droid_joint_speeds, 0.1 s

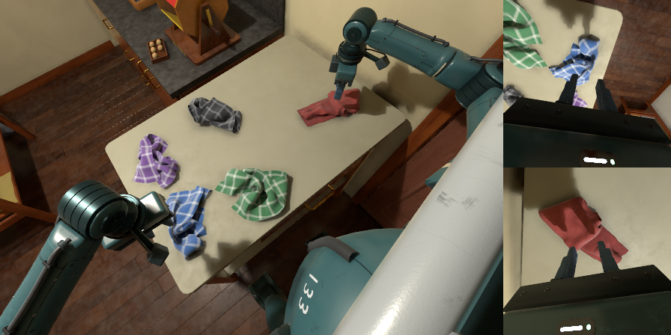R joints 67 63 -62 88 79 -97 -17, 481 -405 917, 0 -1 -100, -63 77 -1, 39. L joints 85 60 -68 125 93 -104 65, 377 232 1014, 10 0 -99, 0 100 0, 35. Torso joints 367. Base. Camera 153 85 1505, 41 -17 -90, -56 -83 -9

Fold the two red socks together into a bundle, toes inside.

[0.00, -0.13, 0.02, 0.02, -0.06, -0.04, 0.75, 0.64, 0.00, 0.00, 0.00, 0.00, 0.00, 0.00, 0.00, 0.69, 0.000, 0.000, 0.000, 0.00]
